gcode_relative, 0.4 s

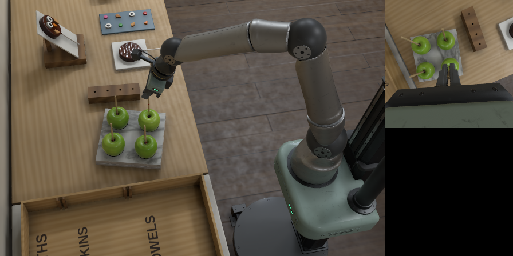R 535 -263 193, 35 -13 -93, -34 -94 0, 5. Camera 653 666 1389, -16 -54 -83, -98 21 6

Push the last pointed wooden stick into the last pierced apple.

G91 G1 X0.6 Y-0.4 Z-25.2 A0.3 B0.4 C0.0 S0.0
